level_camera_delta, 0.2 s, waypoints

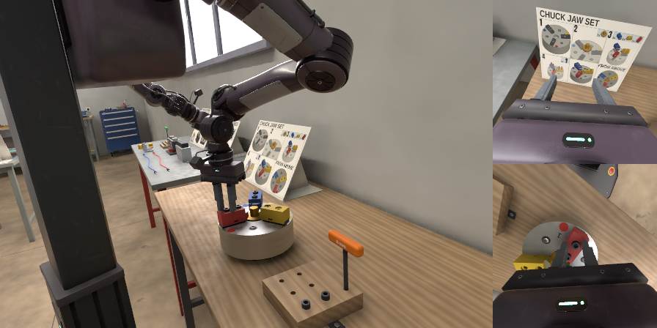R -85 312 760, 0 100 0, -87 0 48, 28. L -124 172 1238, 70 57 43, 53 0 -85, 70. Base. Camera 1232, -3 26 97, 99 10 0

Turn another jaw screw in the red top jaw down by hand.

R499500500500499500501 L500500500 B500500500
